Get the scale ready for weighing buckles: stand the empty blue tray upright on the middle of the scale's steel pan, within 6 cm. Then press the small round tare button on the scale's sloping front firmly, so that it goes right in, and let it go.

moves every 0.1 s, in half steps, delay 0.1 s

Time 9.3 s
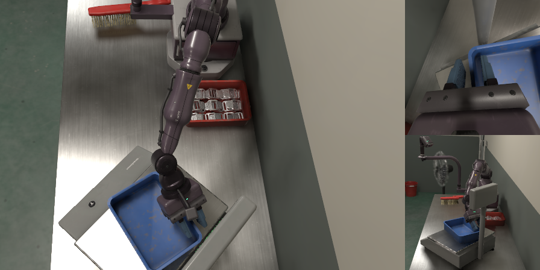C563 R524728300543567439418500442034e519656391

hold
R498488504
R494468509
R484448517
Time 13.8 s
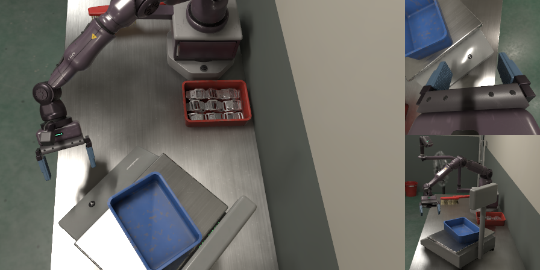C563 R449721330528558424406500465094e486654408

hold
hold
hold
hold
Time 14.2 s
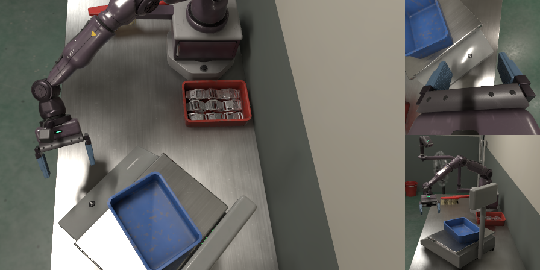C563 R449720331528559424406500465094e486654408

hold
hold
hold
hold
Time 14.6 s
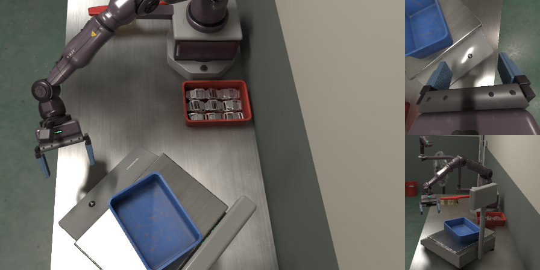C563 R449720331528559424406500465094e486654408

hold
hold
hold
hold
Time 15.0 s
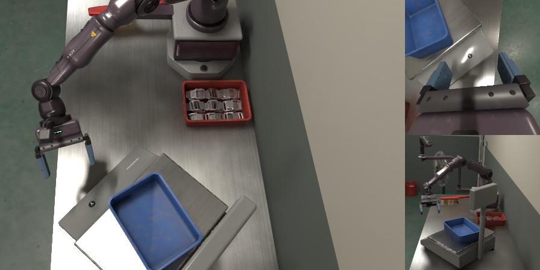C563 R449720331528559424406500465094e486654408

done
